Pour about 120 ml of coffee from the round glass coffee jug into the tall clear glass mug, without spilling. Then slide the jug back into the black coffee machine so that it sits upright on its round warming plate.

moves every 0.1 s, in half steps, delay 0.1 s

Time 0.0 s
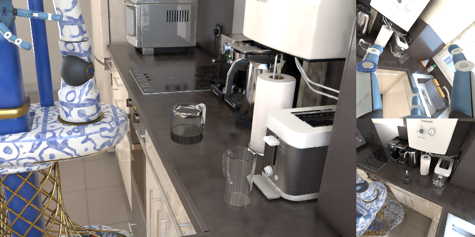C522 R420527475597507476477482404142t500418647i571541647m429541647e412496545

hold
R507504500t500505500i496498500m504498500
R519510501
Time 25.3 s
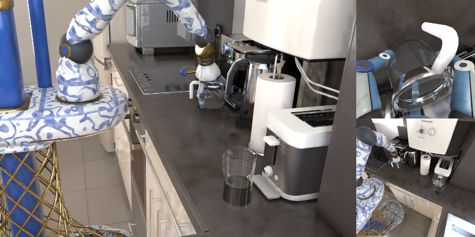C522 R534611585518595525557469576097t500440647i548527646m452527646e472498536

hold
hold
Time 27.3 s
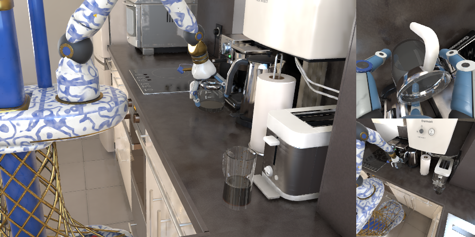C522 R533608584532592521576462553112t500435646i555531647m445532647e464491545

R493482500503538495500
R494484501502534494500
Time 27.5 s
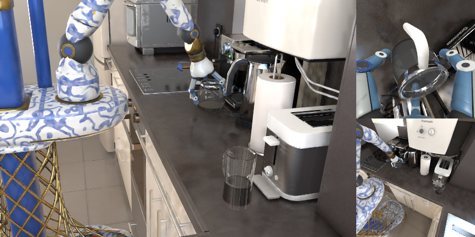C522 R533606584536591518582459541112t500435646i555531647m445532647e461489550

R496486499502528494500
R497488501502522497500t500506500i496498500m504498500
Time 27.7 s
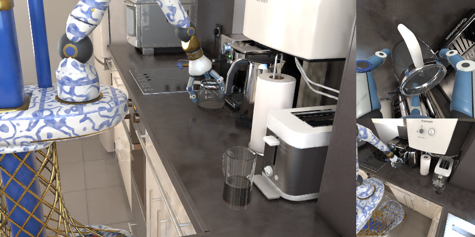C522 R532605584540590515585457532112t500435646i555531647m445532647e458487555

R497492501501514498500t500512500i491495500m509495500
R500496500501508498500t500512500i490495500m510494500
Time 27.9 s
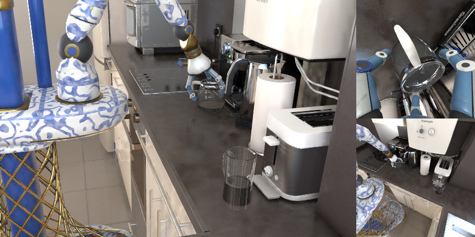C522 R532604584542590513586456526103t500441646i552530647m448530647e456486557

Rt500508500i490495500m510494500
Rt500494500i499500500m501500500
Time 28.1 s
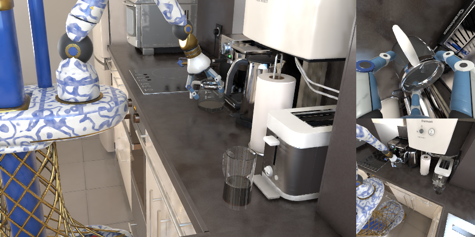C522 R532604584542590513586456525095t500445646i548527647m451528647e456486558

Rt500506500i485491498m516491499
Rt500521498i469482493m531481494
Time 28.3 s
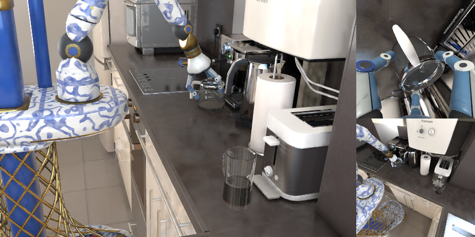C522 R532604584542590513586456525095t500443647i547527647m451528647e456486558

Rt500532495i458476486m543475487
Rm542477487
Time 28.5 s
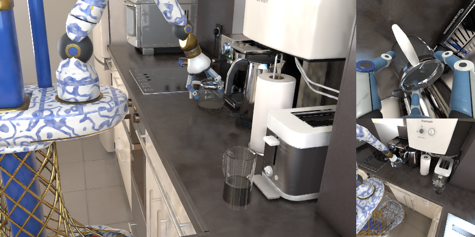C522 R532604584542590513586456525091t500446647i546525646m453526647e456486558

hold
R498498499
